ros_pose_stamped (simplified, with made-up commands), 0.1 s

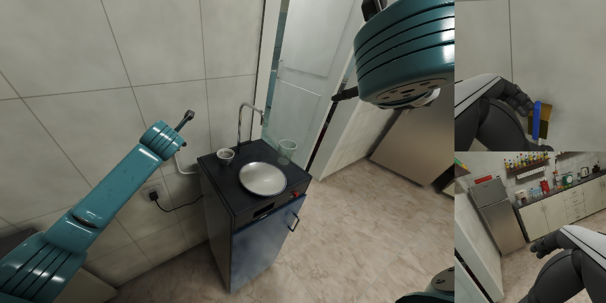R 353 -428 320, 72 -46 -51, -54 -84 0, 96, tips 15 -12 123, 21 106 124, 4 106 125. L 669 -39 130, 54 -45 -71, -73 -68 -13, 58, tips 15 -11 124, 21 -84 126, 4 -84 125. Camera 173 -34 417, 75 -31 -59, -39 -92 0
right_pose: {position: {x: 0.3534, y: -0.4285, z: 0.3195}, orientation: {x: 0.835, y: -0.245, z: 0.473, w: 0.139}}
right_gripper: {position: 0.0960}
right_thumb: {thumb_x: 0.0150, thumb_y: -0.0120, thumb_z: 0.1231}
right_index: {index_x: 0.0212, index_y: 0.1056, index_z: 0.1243}
right_middle: {middle_x: 0.0040, middle_y: 0.1063, middle_z: 0.1253}
left_pose: {position: {x: 0.6692, y: -0.0395, z: 0.1299}, orientation: {x: 0.838, y: -0.391, z: 0.369, w: 0.097}}
left_gripper: {position: 0.0579}
left_thumb: {thumb_x: 0.0153, thumb_y: -0.0108, thumb_z: 0.1240}
left_index: {index_x: 0.0208, index_y: -0.0837, index_z: 0.1255}
left_middle: {middle_x: 0.0042, middle_y: -0.0837, middle_z: 0.1251}

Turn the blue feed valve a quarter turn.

right_pose: {position: {x: 0.3536, y: -0.4284, z: 0.3195}, orientation: {x: 0.835, y: -0.245, z: 0.473, w: 0.139}}
left_pose: {position: {x: 0.6686, y: -0.0564, z: 0.1286}, orientation: {x: 0.822, y: -0.422, z: 0.374, w: 0.082}}
left_gripper: {position: 0.0580}
left_thumb: {thumb_x: 0.0154, thumb_y: -0.0106, thumb_z: 0.1240}
left_index: {index_x: 0.0210, index_y: -0.0837, index_z: 0.1254}
left_middle: {middle_x: 0.0042, middle_y: -0.0839, middle_z: 0.1251}
